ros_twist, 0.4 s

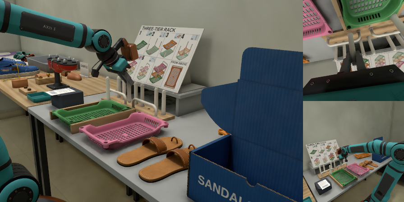R 535 124 932, 62 15 -77, -25 97 -1, 16. Base. Camera 91 -925 1195, 44 85 -29, 89 -46 1

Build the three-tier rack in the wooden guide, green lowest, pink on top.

twist: {linear: {x: -0.002, y: -0.001, z: -0.007}, angular: {x: 0.00, y: 0.00, z: 0.00}}
gripper: {position: 0.000}
cmd_vel: {linear: {x: 0.000, y: 0.000}, angular: {z: 0.000}}
